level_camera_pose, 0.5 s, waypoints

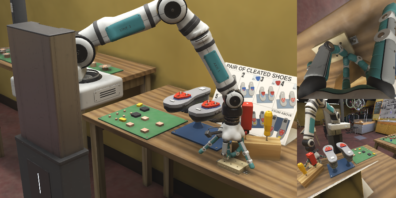R 308 792 1459, 0 100 0, 57 0 82, 4, tips 0 -9 133, 108 -35 133, 7 8 133, -7 7 133, -106 -34 135. Base. Camera 809, -1 35 94, 100 2 0
R577698615500600500557500582004t500500500i500500500m500500500r500500500l500500500 B500500500

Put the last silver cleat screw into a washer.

R576690614500600500557500582001t500502499i501500500m498498498r502499498l499500499
